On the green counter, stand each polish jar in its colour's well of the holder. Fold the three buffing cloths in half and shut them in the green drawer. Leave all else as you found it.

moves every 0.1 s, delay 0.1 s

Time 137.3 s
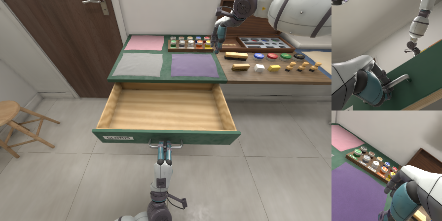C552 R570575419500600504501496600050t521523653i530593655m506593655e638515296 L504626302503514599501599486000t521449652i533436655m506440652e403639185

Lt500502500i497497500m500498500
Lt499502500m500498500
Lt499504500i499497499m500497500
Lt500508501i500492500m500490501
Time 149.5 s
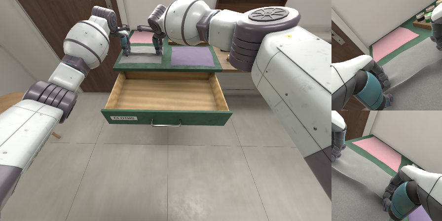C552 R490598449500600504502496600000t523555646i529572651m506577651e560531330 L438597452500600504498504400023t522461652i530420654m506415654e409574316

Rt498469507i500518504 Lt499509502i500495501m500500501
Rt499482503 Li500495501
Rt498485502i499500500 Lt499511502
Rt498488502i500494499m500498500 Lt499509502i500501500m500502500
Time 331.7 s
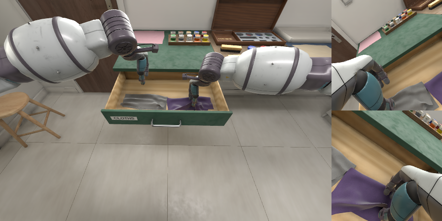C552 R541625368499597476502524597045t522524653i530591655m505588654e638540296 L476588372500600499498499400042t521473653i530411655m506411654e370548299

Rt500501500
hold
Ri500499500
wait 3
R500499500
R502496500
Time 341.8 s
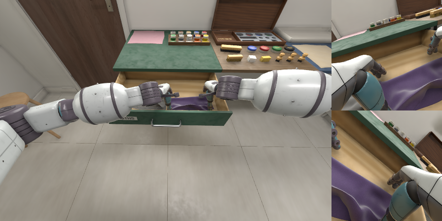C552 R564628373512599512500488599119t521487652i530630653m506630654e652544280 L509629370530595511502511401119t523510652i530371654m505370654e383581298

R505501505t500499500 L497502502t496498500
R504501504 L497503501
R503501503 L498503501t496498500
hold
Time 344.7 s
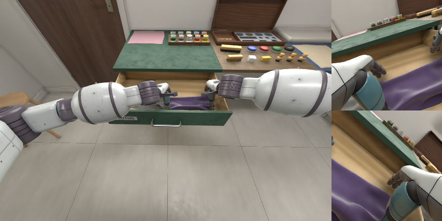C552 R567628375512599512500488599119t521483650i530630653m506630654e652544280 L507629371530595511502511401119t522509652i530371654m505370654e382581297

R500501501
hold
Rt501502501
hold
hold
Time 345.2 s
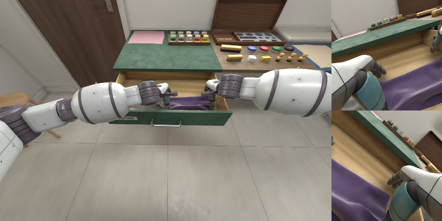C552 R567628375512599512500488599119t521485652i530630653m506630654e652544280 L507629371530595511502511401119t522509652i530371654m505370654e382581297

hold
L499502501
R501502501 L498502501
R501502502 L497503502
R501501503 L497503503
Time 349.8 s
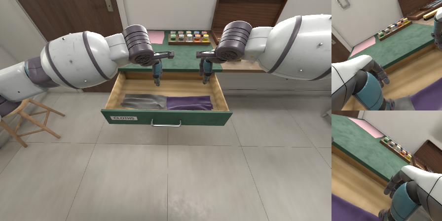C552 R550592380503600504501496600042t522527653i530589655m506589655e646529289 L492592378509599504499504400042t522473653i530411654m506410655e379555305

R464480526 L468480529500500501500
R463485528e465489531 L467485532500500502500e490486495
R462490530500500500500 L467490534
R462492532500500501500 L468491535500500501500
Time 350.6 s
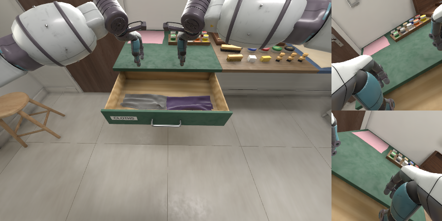C552 R521581402502600501502499600042t522527653i530589655m506589655e618523312 L467581402505600502499502400042t522473653i530411654m506410655e374548303

R464498535500500501500 L469498537500500501500
R466501536 L470501538500500502500
R469505538 L472505539
R471508539 L474508540
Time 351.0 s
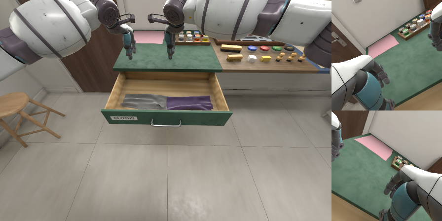C552 R507580416501600500502500600042t522527653i530589655m506589655e600524321 L454580417503600501499501400042t522473653i530411654m506410655e376545305

R473510540 L476510540501500501500e514499511
R475511539501500501500 L477511539501500502500
R478512537 L481511536
R482511533 L483510532
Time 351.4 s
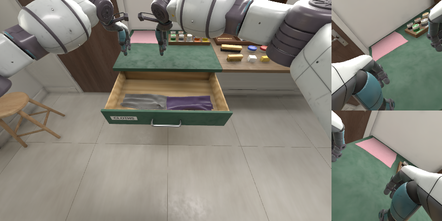C552 R495584431500600499501501600042t522527653i530589655m506589655e581527327 L443583433502600500499500400042t522473653i530411654m506410655e382545309

R485510527 L486508527501500501500
R488507522 L488507522
R491505517 L492505517
R494504513 L495504512
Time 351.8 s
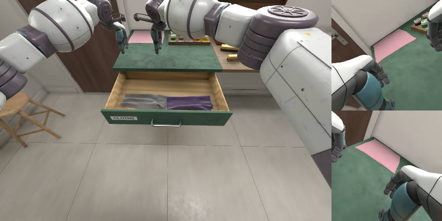C552 R488587443500600499501501600042t522527653i530589655m506589655e565530329 L437587444501600500499500400042t522473653i530411654m506410655e389546313

R497503507 L497502506
hold
hold
R501500500500500500500 L501499500
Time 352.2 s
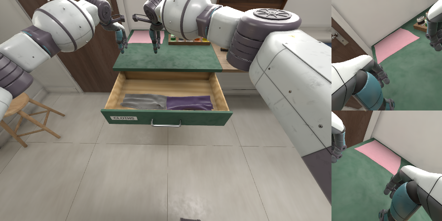C552 R487588446500600500501500600042t522527653i530589655m506589655e560531329 L435588447500600501499501400042t522473653i530411654m506410655e391546314

hold
B501500500
B508500500
B521500500
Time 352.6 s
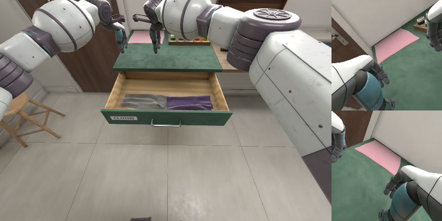C552 R487588446500600500501500600042t522527653i530589655m506589655e560531329 L435588447500600501499501400042t522473653i530411654m506410655e391546315

B536500501
B550500501
B560500501
L500503503499500500500 B565500501
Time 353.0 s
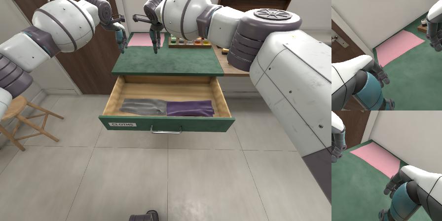C552 R487588446500600501501499600042t522527653i530589655m506589655e560532330 L435587448500600502499502400042t522473653i530411654m506410655e391546315

B567500501
L500499499 B565500501
B560500501
B550500501
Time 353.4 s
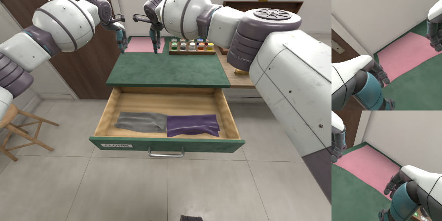C552 R487588446500600500501500600042t522527653i530589655m506589655e560531329 L435588447500600501499501400042t522473653i530411654m506410655e391546315

B539500500
B524500500
B510500500
hold
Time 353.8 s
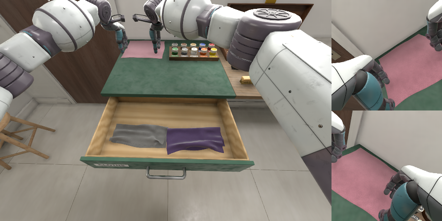C552 R487589446500600500501500600042t522527653i530589655m506589655e560531328 L435589447500600500499500400042t522473653i530411654m506410655e391546314

hold
hold
hold
hold
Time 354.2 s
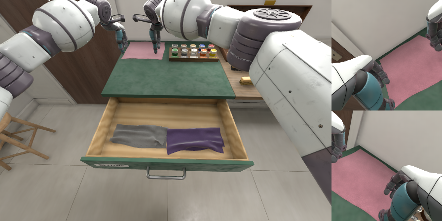C552 R487588446500600500501500600042t522527653i530589655m506589655e560531330 L435587448500600501499501400042t522473653i530411654m506410655e391546315

hold
hold
hold
hold
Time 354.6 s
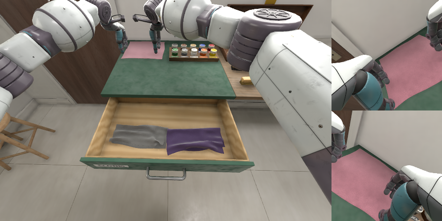C552 R487588446500600500501500600042t522527653i530589655m506589655e560531329 L435588447500600501499501400042t522473653i530411654m506410655e391546315

hold
R501502500 L501502501
R502504500 L502504502
R503507500 L503506503
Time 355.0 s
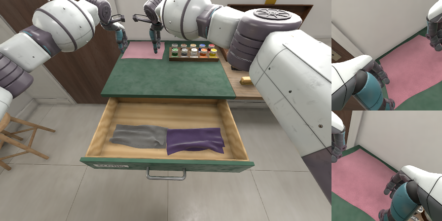C552 R487589446500600500501500600042t522527653i530589655m506589655e560531329 L435588447500600501499501400042t522473653i530411654m506410655e391546315

R503509501 L503509503
R503510501 L503510503
R502510501 L503511503
R502510500500501500500 L502510503500501500500
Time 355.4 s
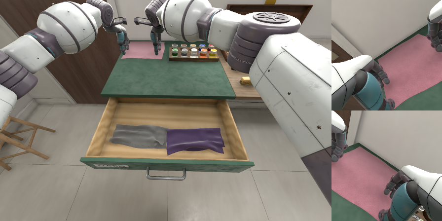C552 R488592446500600500501500600042t522527653i530589655m506589655e561533329 L437591449500600501499501400042t522473653i530411654m506410655e393548316

R502510500 L502511502
R501509500 L501509501
R500506500 L501507500
R500503500
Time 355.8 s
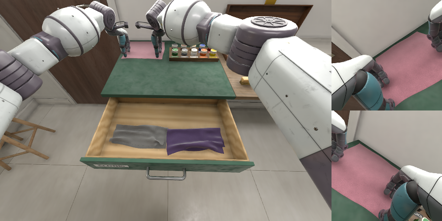C552 R489596446500600500502500600042t522527653i530589655m506589655e561535329 L437595449500600500498500400042t522473653i530411654m506410655e394550316

hold
hold
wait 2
R500501500 L501501500
R500503500 L501502500
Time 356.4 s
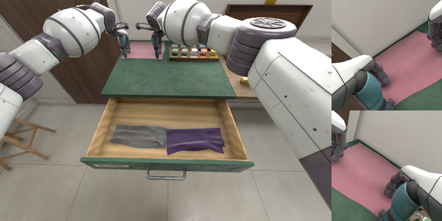C552 R489597446500600500502500600042t522527653i530589655m506589655e561535329 L437596449500600501498501400042t522473653i530411654m506410655e394550316

R500504500 L500504500
R500504500 L500504500
R500504500 L500505500
R500505500m500501500
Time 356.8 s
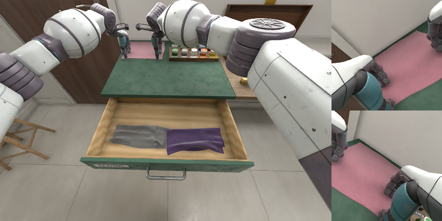C552 R489598447500600500502500600042t522527653i530589655m506589655e561536329 L438597450500600501498501400042t522473653i530411654m506411654e394550316

L500506500
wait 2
R500505500 Lt499501500
Lm499500500
Lt499501501
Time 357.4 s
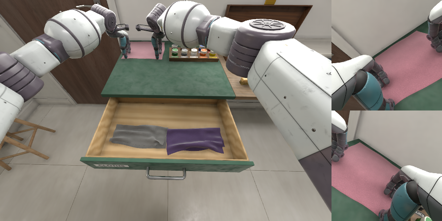C552 R489598447500600501502499600043t522527653i530590655m506590654e561536330 L438597450500600501498501400042t522473653i530411654m506411654e394551316

R500506501
L499507500
L499507501t500502501
Rt499500501m499500500
hold
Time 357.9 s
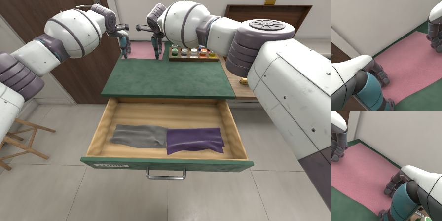C552 R489598447500600501502499600043t522527653i530589655m506589654e561536330 L438597450500600501498501400042t521472654i530411654m505410654e395551317

Lm501500501
Lt501503500
R500505501 Lm501501501
R500503501i500499500 L499505500
R500501501m501501501 L499504500
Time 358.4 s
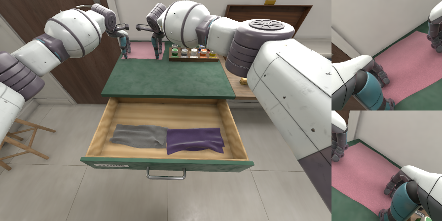C552 R489598447500600500502500600042t521527654i530590655m505589654e560536330 L438597450500600501498501400042t522473654i530411654m506411655e395551317

R500500503 L499503500499500500500
R500500504t499499499m501501500 L500503500
Rt500500499 Lt499502499m500499500
hold
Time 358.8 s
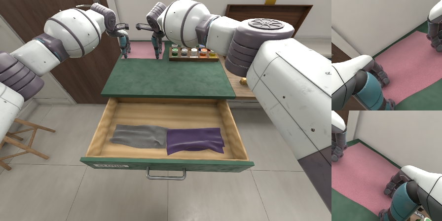C552 R489597447500600500502500600042t521527654i530589655m506589655e560536329 L437597450500600501498501400043t522474654i530411654m506411655e395550316

hold
Lt500499500
Rm500499500 Lt500495500i500502500m500502500
R500502501 L500504500t501487499i500507499m500504499
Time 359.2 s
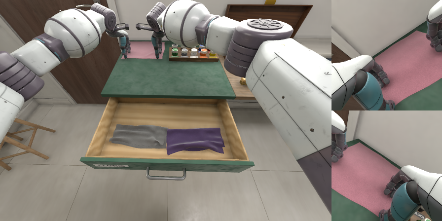C552 R489597447500600500502500600042t521527653i530589655m506590654e559536329 L438597450500600501498501400044t521475653i530411654m506411654e395550316

R500503501 Lt502481496i500512498m500507498
R500505500 L500505500t501486497i500509498
R500506500i500501500 Lt500495499i500504499m500505499
Rm499501500 L499505500t499503502i500499501m500503501
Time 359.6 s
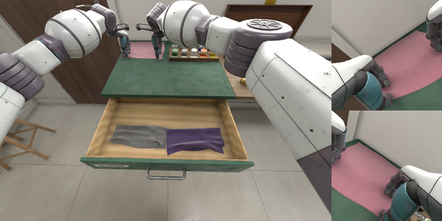C552 R489598448500600501502499600042t521527653i530588655m506589654e559536330 L438597450500600501498501400020t523459650i530421652m506416653e395551316

R500505500 Lt499506502i500497501
Ri500501500 L499506500
Ri500501500 Li500499501m500502501
R500506501t501499501m500500501 Lt500503501i500499501
Lt500504501
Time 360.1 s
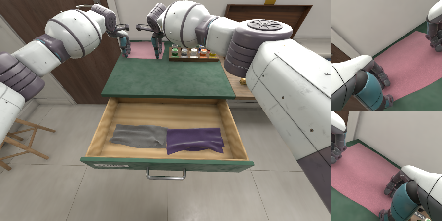C552 R489598448500600501502499600042t521527653i530589654m505589654e560536330 L438597450500600501497501400024t522463652i530419654m506417654e395551317

hold
Ri500501501
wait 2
Li500499500
Ri501502500m501501500
hold
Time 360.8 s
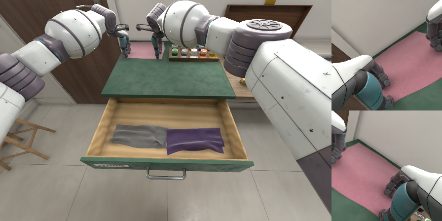C552 R489598448500600501502499600042t521527654i530589655m506589655e559536330 L438597450500600501497501400027t522465652i530419654m506417654e395551317

Rt500502500i500498500m500498500 Lt500499500i500501500m500503500
Rt500506500i500495500m500495500 Lt501488497i500508498m500506498
Lt502475492i499516495m500511496
R500506500t500507500i500494500m500495500 Lt503467487i499521492m500514495
Rt500508499i500498499m500495500 Li500516494m500512496
Rt500508499m500495500 Lt502483493i500513495m500509498
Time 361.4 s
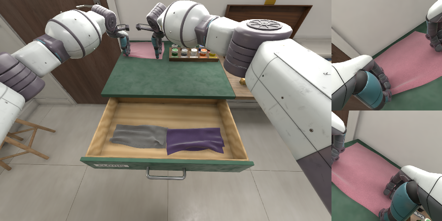C552 R489598448500600500502500600037t521529654i530588655m506584655e559536330 L438598450500600501497501400000t524446647i529430651m506425652e395551317

R500505500t500506499m500495500 L499506501i500514496
R500505501m500494500 Lt502484493i499515495m500507498
Rt500505500i500501501m500498500 Lt502482492i500516494m501508498
R500506501t500504500i500501500m500500499 L498507500t502481492i500517494m501509498
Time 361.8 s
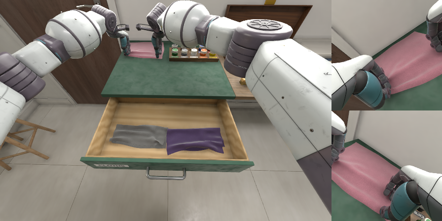C552 R489598448500600500502500600027t522536653i530586654m506580655e559536330 L438597450500600501497501400000t524444647i529431652m506430651e395551317

R500506500 Lt502480491i500517493
Rt500505500 L498507500t502479491i499518493m500509497
Lt502479490i499519492m500509496
Rt500504500i500501500 Lt502478490
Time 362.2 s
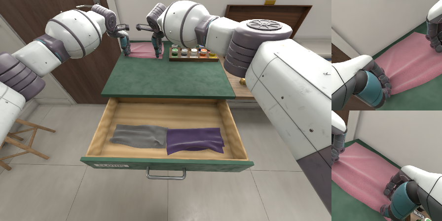C552 R489598448500600500502500600025t522539653i530587654m506580654e559536330 L438597450500600501497501400000t524444648i530431652m506432652e395551317

Rt500506499m500501500 Li498520492m500509497
L498506501
Rt500506499 Lt502478489i496520491m500506498
Ri500501500 Lt503477489i497521491m501507498
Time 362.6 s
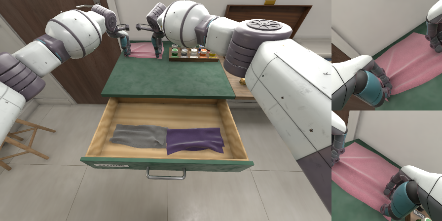C552 R488598448500600500502500600024t521540654i530588654m506581654e559536330 L438597450500600501497501400000t523443649i532432653m506437651e395551317

Rt500506499
Rt500507499 L497508500t503476489i499522490
L498508500m501507497
Ri500501500 Lt503476488
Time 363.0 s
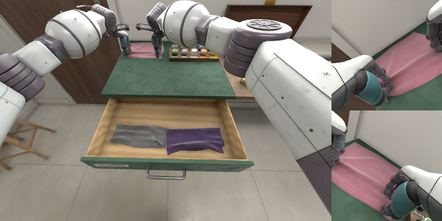C552 R488598448500600500502500600024t521541654i530588654m506581654e559536330 L438597450500600501497501400000t523440648i537436653m506438652e395551317

Rt500508499 L499507501i491513493m500508496
hold
Lt503479489i492515493
Rt501510498 Li495519491m502508497
